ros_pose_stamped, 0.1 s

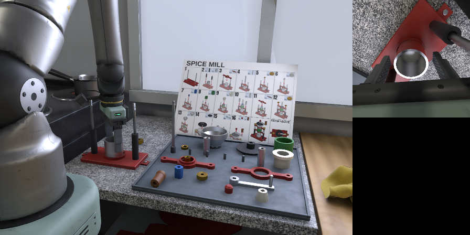R 490 79 55, 0 1 -100, 71 70 1, 78. Camera -289 -352 414, 91 27 -30, 29 -96 1
pose: {position: {x: 0.4901, y: 0.0790, z: 0.0547}, orientation: {x: -0.386, y: -0.923, z: -0.006, w: 0.003}}
gripper: {position: 0.0776}

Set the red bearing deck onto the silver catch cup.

pose: {position: {x: 0.4904, y: 0.0775, z: 0.0841}, orientation: {x: -0.386, y: -0.923, z: -0.006, w: 0.002}}
